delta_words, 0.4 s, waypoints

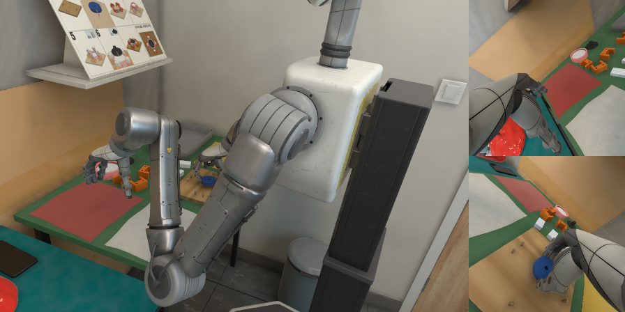R -33 651 1056, 0 100 0, -99 0 15, 48, tips 13 18 134, 26 81 135, 7 83 136, -11 47 60. L -272 500 742, 0 100 0, 87 0 -50, 104, tips 9 10 133, 25 -112 135, 6 -113 135, -11 -113 131. Base. Camera 696, 5 46 89, 100 -10 0

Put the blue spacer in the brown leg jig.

R down 8 near 1 close 15t499518497i499492499m500490498r500499500 L right 0 tipaway 0 B500500500
